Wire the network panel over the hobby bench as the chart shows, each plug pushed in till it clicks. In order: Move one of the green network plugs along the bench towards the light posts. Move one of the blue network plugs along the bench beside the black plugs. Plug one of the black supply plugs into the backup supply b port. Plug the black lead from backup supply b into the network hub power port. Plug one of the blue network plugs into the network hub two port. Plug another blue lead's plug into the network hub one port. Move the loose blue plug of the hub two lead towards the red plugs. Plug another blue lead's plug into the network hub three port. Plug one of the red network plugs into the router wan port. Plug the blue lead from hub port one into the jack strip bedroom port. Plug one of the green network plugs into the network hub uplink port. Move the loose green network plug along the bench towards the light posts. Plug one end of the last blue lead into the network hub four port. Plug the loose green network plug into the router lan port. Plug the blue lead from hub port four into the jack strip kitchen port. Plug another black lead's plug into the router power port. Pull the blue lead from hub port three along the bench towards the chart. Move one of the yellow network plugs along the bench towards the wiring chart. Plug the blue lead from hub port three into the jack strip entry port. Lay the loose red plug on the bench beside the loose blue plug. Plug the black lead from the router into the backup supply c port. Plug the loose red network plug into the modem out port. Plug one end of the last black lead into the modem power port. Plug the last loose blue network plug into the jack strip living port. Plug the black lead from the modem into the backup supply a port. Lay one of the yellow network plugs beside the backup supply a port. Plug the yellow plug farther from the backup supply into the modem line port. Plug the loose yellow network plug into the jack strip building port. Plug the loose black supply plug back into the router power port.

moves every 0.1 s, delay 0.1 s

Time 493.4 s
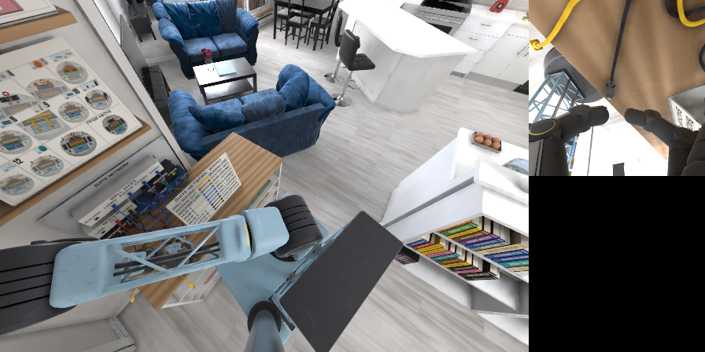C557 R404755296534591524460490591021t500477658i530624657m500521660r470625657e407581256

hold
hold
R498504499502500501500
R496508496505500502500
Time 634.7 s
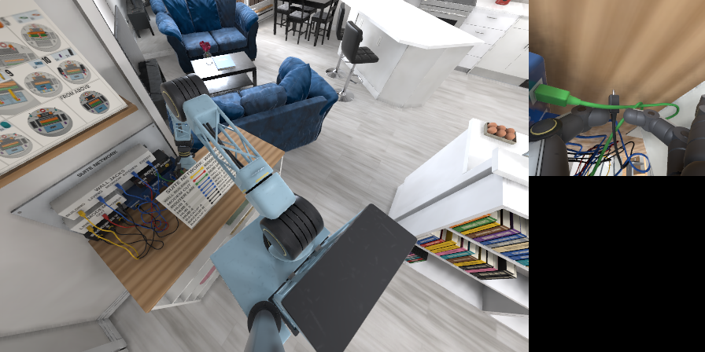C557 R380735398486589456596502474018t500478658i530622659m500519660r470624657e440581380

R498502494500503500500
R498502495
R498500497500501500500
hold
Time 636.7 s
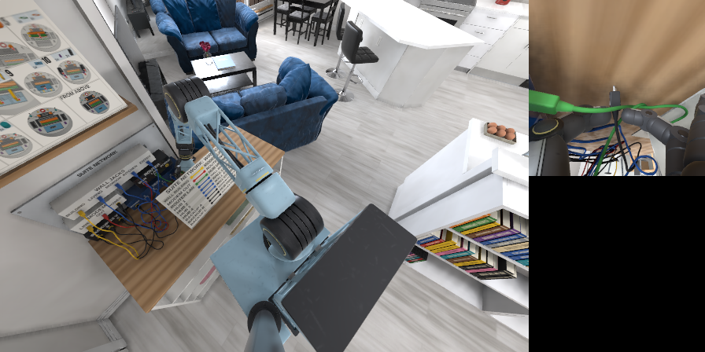C557 R378738395483587455595502468010t500482658i530621660m500515660r470624657e440584381

Rt500498500m500495500
Rt500501499m500496498
Rt500508496i500500499m500487493r500497503
Rt500514493i500496503m500481488r500494505
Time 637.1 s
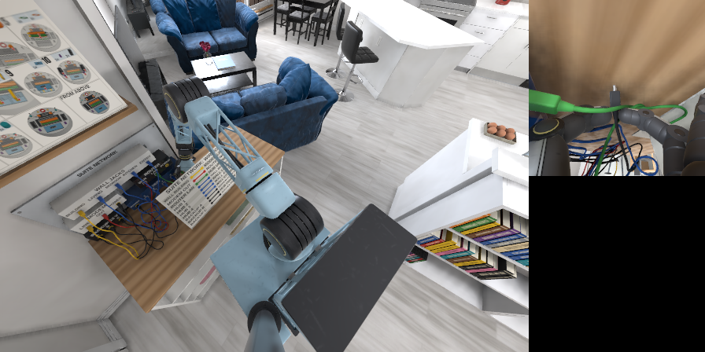C557 R378738395483588455595502468008t500481658i530621661m500512660r470624657e440584381

Rt500512494i500493506m500483490r500492506
Rt500509495i500493505m500487492r500492506
R501498500t500509495i500495504r500492506
R501495500r500492505
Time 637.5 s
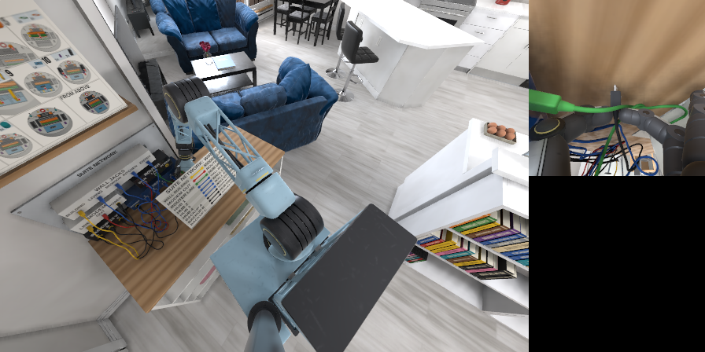C557 R378738395483588455595502468007t500482658i530611668m500512660r470614665e440583381

R501490501i500495503r500492505
R501483501i500497502r500492505
R503475502i500497502r500493504
R503471502i500497502r500493504
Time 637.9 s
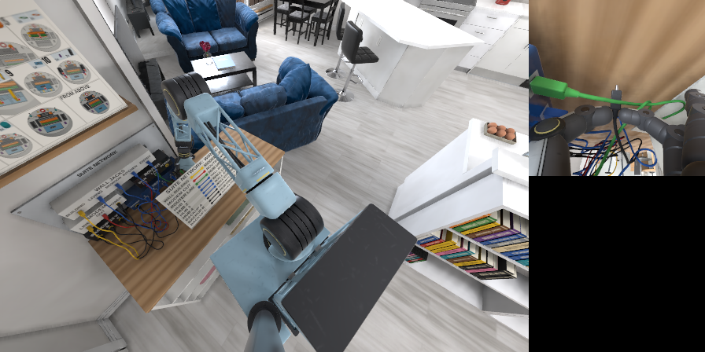C557 R379731395483588455595502468007t500482658i530607671m500513660r470605671e442578379

R502480501i500498501r500493504
R501493501
Ri500499500r500494503
Ri500498501
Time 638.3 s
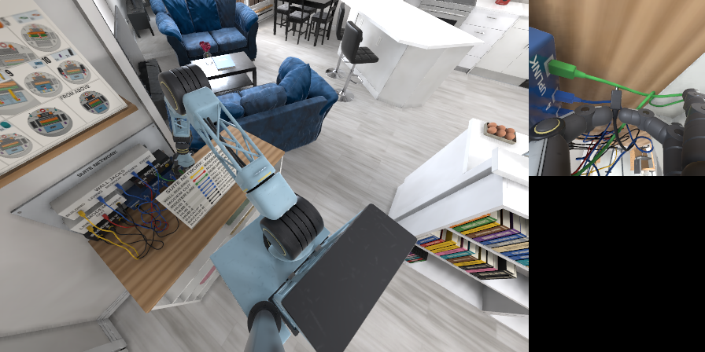C557 R379726396483588455595502468007t500482658i530604672m500513660r470598674e443574378

R500499500i500497502
R500496500501499500500i500496502r500498501
R500493500502498500500
R501488500505495500500i500499500
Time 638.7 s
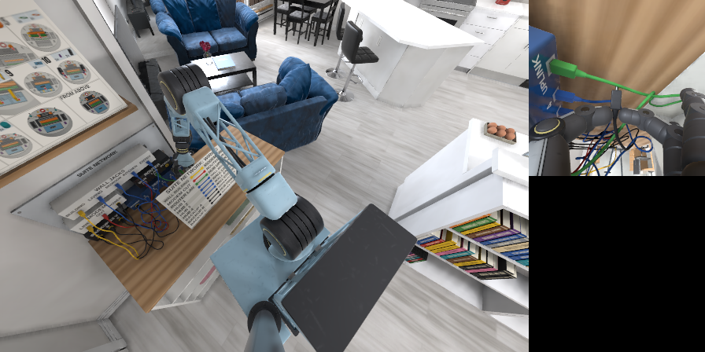C557 R379724396483588456595503469007t500482658i530600674m500513660r470595676e443572377

R501484500509491501500i500498500
R500482500513487503500t500510494i500498501m500485491
R499482501516483504500i500496502
R499484501518481505500i500496502
